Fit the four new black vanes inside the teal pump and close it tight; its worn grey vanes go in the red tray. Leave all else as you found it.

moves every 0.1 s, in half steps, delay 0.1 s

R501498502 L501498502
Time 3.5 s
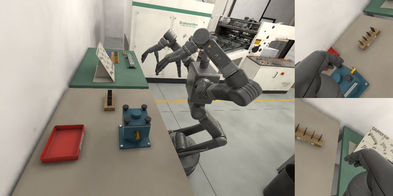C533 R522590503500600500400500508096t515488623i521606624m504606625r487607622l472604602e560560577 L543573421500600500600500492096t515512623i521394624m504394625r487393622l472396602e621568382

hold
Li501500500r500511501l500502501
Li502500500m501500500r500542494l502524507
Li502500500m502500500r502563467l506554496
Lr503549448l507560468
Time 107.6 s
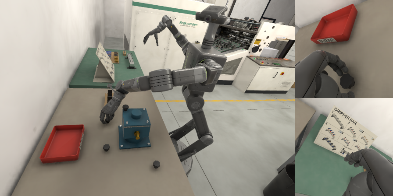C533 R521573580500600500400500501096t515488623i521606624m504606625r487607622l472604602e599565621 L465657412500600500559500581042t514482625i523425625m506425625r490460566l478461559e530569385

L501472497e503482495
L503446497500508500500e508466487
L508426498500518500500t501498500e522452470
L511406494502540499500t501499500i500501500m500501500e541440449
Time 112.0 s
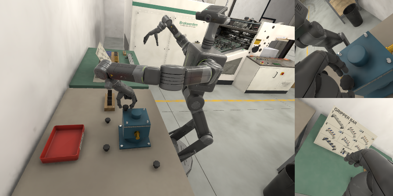C533 R521573580500600500400500501096t515488623i521606624m504606625r487607622l472604602e599565621 L492618399500600499403500478039t515480625i523427625m506426625r490460566l478461559e538558375

Lt500495500i500505500m500505500
L501500497t500495500i500505500m500505500
Lt499500500i500505500m500505500
Li500501500m500502500
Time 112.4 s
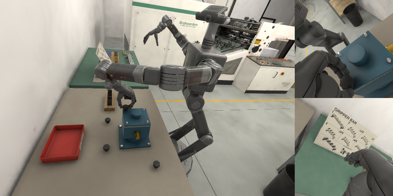C533 R521573580500600500400500501096t515488623i521606624m504606625r487607622l472604602e599565621 L492618399500600500403500478028t515475625i524433626m506433625r490460566l478461559e538559375

Lt501486496i499506498m500505498r500500499
Lt503471491i498512496m500510495r500500497l501500497
Lt504463485i498517494m500515493
Lr500500497
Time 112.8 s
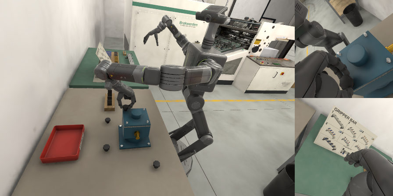C533 R521573580500600500400500501096t515488623i521606624m504606625r487607622l472604602e599565621 L492619399500600500403500478024t515473624i523435625m506435625r490460564l479461557e538559375

L502498499i498517494m499516493r500500497l501499498
Ll501499498
Lr500500497l500500498
Lt504466486l500500498
L502498499500490500500r500499497l500500498
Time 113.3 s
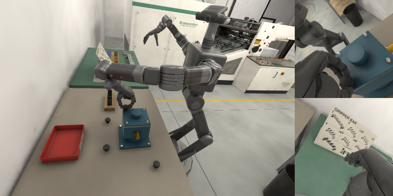C533 R521573580500600500400500501096t515488623i521606624m504606625r487607622l472604602e599565621 L492618399500600500403500478023t515473624i524435625m505435625r490460560l479460554e538559375

L502498499500478500500
L502498499500466500500r500499498l500499498e513498488
L502498499500456500500
L502498499500446500500
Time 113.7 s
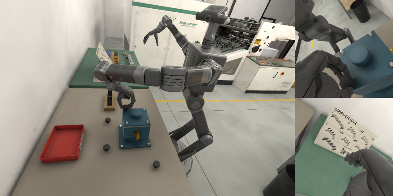C533 R521573580500600500400500501096t515488623i521606624m504606625r487607622l472604602e599565621 L492618399500600499407500463023t515473624i524435625m505435625r490459557l479460552e539559373

L502498499501436502500r499499499l500499499
L502498499501426502500e544498459
L502498499501418502500
L502498499500412500500
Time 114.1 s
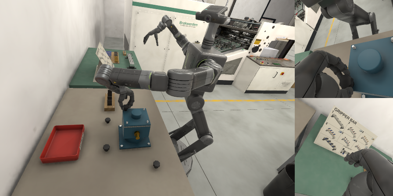C533 R521573580500600500400500501096t515488623i521606624m504606625r487607622l472604602e599565621 L492618399500600499434499425023t515473624i524435625m505435625r490458556l478458551e546559367

L502498499502418499500e563498455
L502498499502450499500
hold
L500498500500498500500
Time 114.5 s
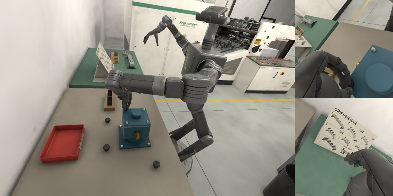C533 R521573579500600500400500501096t515488623i521606624m504606625r487607622l472604602e599565621 L492618399501600500482500402023t514472624i524435625m505435625r490458556l478458551e557559358

hold
L502498499501492502500t505468487m500515493r500499500
L502498499498454501500t504471489i497515495m500514494
L502498499498414501500t504473491i497514496m500513495
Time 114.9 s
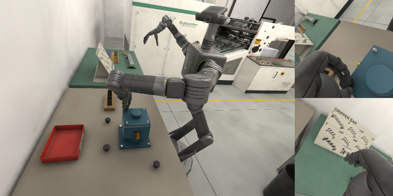C533 R521573580500600500400500501096t515488623i521606624m504606625r487607622l472604602e598565621 L492618399500600500485500401023t515472624i524435625m505435625r490458556l478458551e558559357

L502498499500400500500t504475491m500512495
L501500497501402502500t503476492i498513496m500511496e571498471
L501500497500410500500t503477493
L502500499500418500500t503478493
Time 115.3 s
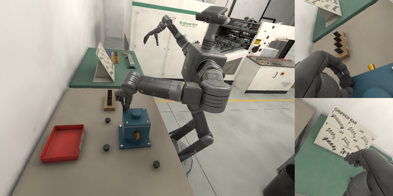C533 R521572580500600500400500501096t515488623i521606624m504606625r487607622l472604602e599565621 L492618399501600499550499413023t515472624i523435626m505434625r490457556l478458551e573560350

L502500499500422500500i498513496
L502500499500424500500i498512496
L501500497500424500500t504478493
L501500497497424499500e490506501
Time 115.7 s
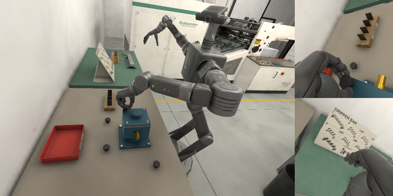C533 R521573580500600500400500501096t515488623i521606624m504606625r487607622l472604602e599565621 L492618399500600501590500456024t515473624i523435626m505434625r490457556l478458551e580560348

L502500499497418499500t503479494m500511496
L502500499498410501500
L501500497497404499500
L501500497499396498500e417468537
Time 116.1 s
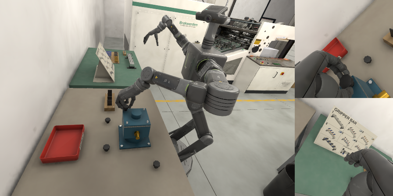C533 R521573580500600500400500501096t515488623i521606624m504606625r487607622l472604602e599565621 L492618399500600501599500516024t515473624i523434625m505434625r490457556l478458551e575560349

L501500497499390498500
L501500497497388499500
L502500499497390499500
L502500499499390498500e419490563
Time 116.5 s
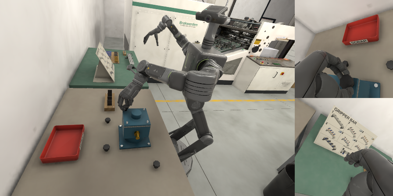C533 R521573580500600500400500501096t515488623i521606624m504606625r487607622l472604602e599565621 L492618399499600501558499581024t516473625i523434625m505435625r490457556l478458551e557555359

L502500499499390498500e432474563
L502500499499392498500e441462567
L502498499499412498500t500489497i499506498m500505498e459474551
L504498499500450500500t499500500i500500501m500500501
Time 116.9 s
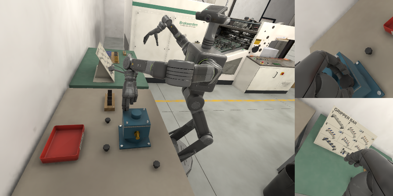C533 R521573580500600500400500501096t515488623i521606624m504606625r487607622l472604602e599565621 L492618399500600500480500598024t516473625i523434625m505435625r490457556l478458551e542550372

Lt500501500i500499500m500499500
L504500499500502500500t500501500i500499500m500499500
L501500497500534500500t500502499i500498499m500498499
L501500497500578500500t500502500i500497500m500497500e532488469
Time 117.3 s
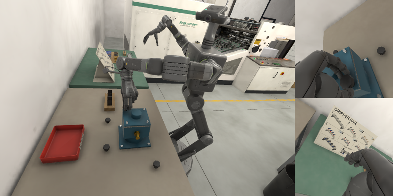C533 R521573580500600500400500501096t515488623i521606624m504606625r487607622l472604602e599565621 L492618399500600500460500592028t516475625i524432626m505433626r490457556l478458551e540549375

L501498497501608502500t500505500i500495500m500495500r500501502l500501503
L502496499501618502500t499503500r500502506e566496442
L501498497500618500500i500498500m501498500r500501505l501502506
L502498499502618499500m501499500l501501503
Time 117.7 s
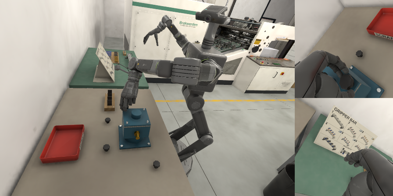C533 R521573580500600500400500501096t515488623i521606624m504606625r487607622l472604602e599565621 L492618399500600500530500596036t516479624i524428626m505428625r490458559l478459553e550548366

L501500497502616499500r500500502
L501498497501612502500r500500502l500500502
L499498498501606502500r500500502l500500503
L499498498501592502500r500500502l500500502
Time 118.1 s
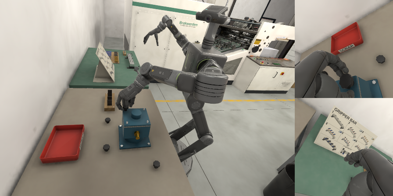C533 R521573580500600500400500501096t515488623i521606624m504606625r487607622l472604602e599565621 L493618399501600500592499539037t515479624i524427626m506427625r490459563l479460556e569555352

L497498499501582502500l500500502
L497498499502576499500r500501501
L497500499502576499500r500501501
L497498499501574502500r500501501
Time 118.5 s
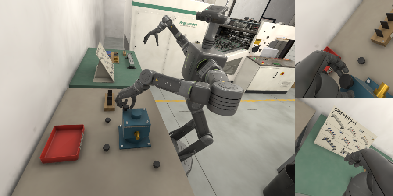C533 R521573580500600500400500501096t515488623i521606624m504606625r487607622l472604602e599565621 L493618399501600500597499476037t515479624i524427626m506427625r490459565l478461559e580560348

L497498497501574502500
L499500498500578500500
L500500500500582500500
L499500503500586500500
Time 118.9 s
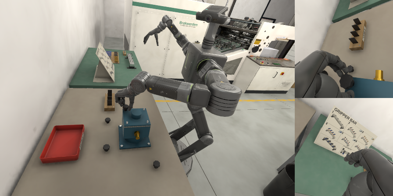C533 R521573580500600500400500501096t515488623i521606624m504606625r487607622l472604602e599565621 L493618399500600500569500428037t515479624i524427626m506427625r490460566l478460560e577561349

L499498503500598500500
L500498500500610500500
L500500500500616500500
L501500502500618500500e403500560
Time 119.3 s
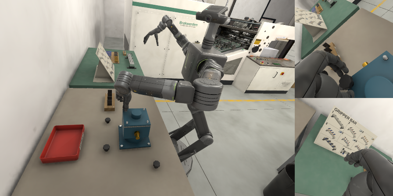C533 R521573580500600500400500501096t515488623i521606624m504606625r487607622l472604602e599565621 L493618399500600500504500400037t515479624i524427626m506427625r490460566l478460560e563561354

L501498502500618500500
L500498500498620501500t500497500i500504500m500504500e417490570
L502502499496620499500t500495500i500506500m500505500
L502496499498608501500i500506500m500505500
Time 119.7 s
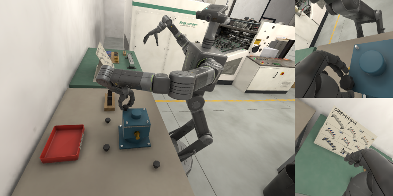C533 R521573580500600500400500501096t515488623i521606624m504606625r487607622l472604602e599564621 L492618399500600501434500425037t515479624i524427626m506428625r490460566l478460560e544560368

L501496497498564501500t500496500i500506500m500506500
L501498497497524499500t500501500i500506500m500505500
Li500501500m500506500
L501500496498500501500t500493499i500504499m500502499
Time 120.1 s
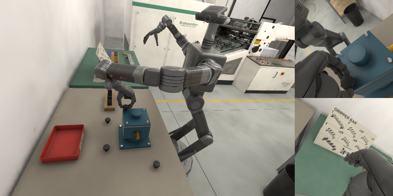C533 R521573580500600500400500501096t515488623i521606624m504606625r487607622l472604602e599565621 L492618399500600500402500478027t516476625i524434626m506435626r490460566l478460560e538560374

L501500496499488503500t501483496i499507497m500505497r500499498l501500498e505494494
L501500496499446503500t502477493i498511496m499508495r500500497
L501500496500404500500m499509496r500500497l501500497e539502458
L501498497500384500500t503478494i498512497m499510496r500500497
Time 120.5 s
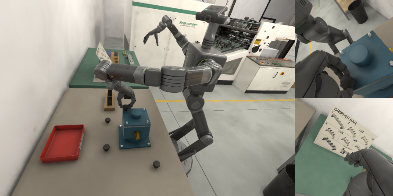C533 R521573580500600500400500501096t515488623i521606624m504606625r487607622l472604602e599565621 L492618399500600499407499462024t514474624i524435625m506435625r490460564l479460558e540560373

L503498497500380500500t503479494r500500497l501500498
L503498497501380502500r500500497l500500498e589504430
L501498497501380502500t504479494r500500497l500500498
L501498497501382502500e598500444
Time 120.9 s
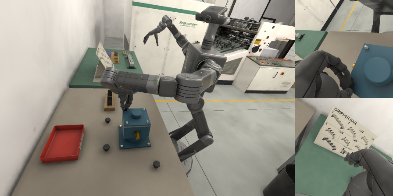C533 R521573580500600500400500501096t515488623i521606624m504606625r487607622l472604602e599565621 L492618399500600499469499405024t513474624i524435626m505435625r490460561l479460555e554561360

L503498497503386501500t505479494r500499497l500499498
L503498497503398501500
L504498499501410502500
L502498499500416500500i498513496r500499499l500499498
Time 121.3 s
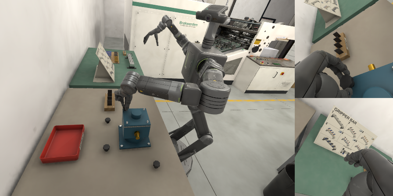C533 R521573580500600500400500501096t515488623i521606624m504606625r487607622l472604602e599564621 L492618399501600500549499413023t514473624i524435626m505435625r490459557l478459553e573562350

L502500499500420500500
L504498499500422500500e523496495
L504498501498422501500r499498499
L503500501498420501500
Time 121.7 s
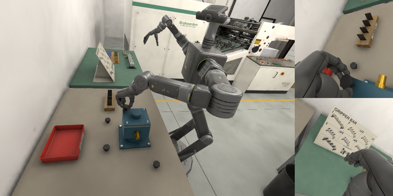C533 R521573580500600500400500501096t515488623i521606624m504606625r487607622l472604602e599564621 L492618399501600501590499455023t514473624i524434626m505435625r490458556l478459551e580562348

L503500501498416501500
L503498501500412500500
L503500501500404500500
L503500501498394501500e415472537
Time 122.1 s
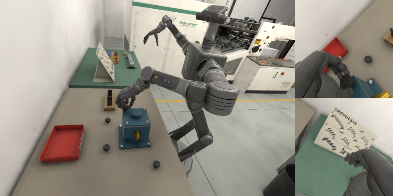C533 R521573580500600500400500501096t515488623i521606624m504606625r487607622l472604602e599564621 L492618399500600501599499515023t515473624i524434626m505435625r490457556l478458551e575560349

L503498501497388499500
L500498500499382498500e396474564
L500498500499380498500
L502498499497380499500e415490569
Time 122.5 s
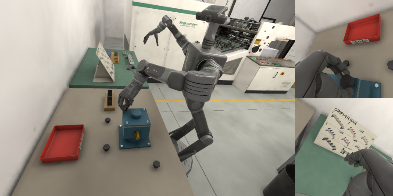C533 R521573580500600500400500501096t515488623i521606624m504606625r487607622l472604602e599565621 L492618399500600502556499583023t515473624i524435626m505436625r490457556l478458551e556555359

L503500501497382499500e428472571
L500498500499388498500t503484496i498510497m500507498e443462566
L500498500499424498500t501495499i499503499m500503499
L502498499500466500500t500501500i500499500m500499500
